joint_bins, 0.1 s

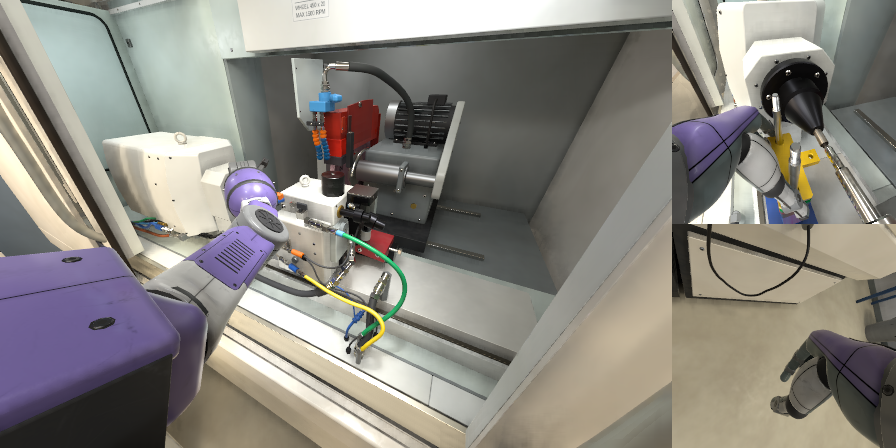R joints -26 11 12 86 -5 -51 33, 59 -372 640, -48 4 -88, 68 -62 -39, 13, tips 14 27 125, 15 67 125, 6 43 74, -10 40 66. L joints 75 30 61 43 -48 -58 49, 487 726 1083, 50 2 -87, 19 -98 8, 62, tips 15 6 125, 15 -97 126, 6 -45 63, -10 -43 56. Torso joints 538. Base. Head 37 31. Camera 76 55 1456, 68 52 -52, 60 -80 0

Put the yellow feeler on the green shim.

128 128 128 128 128 128 128 34 128 128 128 128 128 128 128 128 128 128 128 128 128 128 128 128 128 128 128 169 128 128 128 128 127 128 128 128 128 128 128 128 128 128 128 128 128 128
